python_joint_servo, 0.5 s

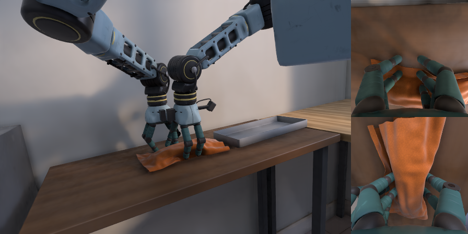R joints 96 2 -119 88 -93 62 97, 442 37 23, 15 -3 -99, -98 15 -16, 48, tips 19 -32 131, 19 32 131, -19 32 131, -19 -32 131. L joints 87 17 -111 74 -88 67 -42, 530 73 16, 3 0 -100, -15 -99 0, 30, tips 19 23 131, 19 -23 131, -19 -23 131, -19 23 131. Torso joints 643. Base. Camera -17 326 216, 85 -49 -18, -51 -85 -11
right.servo_j([1.674, 0.031, -2.085, 1.540, -1.617, 1.080, 1.689])
right.gripper.move(0.048)
right.move_thumb(0.019, -0.032, 0.131)
right.move_index(0.019, 0.032, 0.131)
right.move_middle(-0.019, 0.032, 0.131)
right.move_ring(-0.019, -0.032, 0.131)
left.servo_j([1.522, 0.302, -1.936, 1.286, -1.537, 1.171, -0.733])
left.gripper.move(0.030)
left.move_thumb(0.019, 0.023, 0.131)
left.move_index(0.019, -0.023, 0.131)
left.move_middle(-0.019, -0.023, 0.131)
left.move_ring(-0.019, 0.023, 0.131)
torso.move(0.643)
base.move(0.000, 0.000, 0.000)

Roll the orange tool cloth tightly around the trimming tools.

right.servo_j([1.679, 0.031, -2.086, 1.573, -1.628, 1.080, 1.724])
left.servo_j([1.513, 0.281, -1.930, 1.237, -1.530, 1.175, -0.762])
base.move(0.000, 0.000, -0.001)
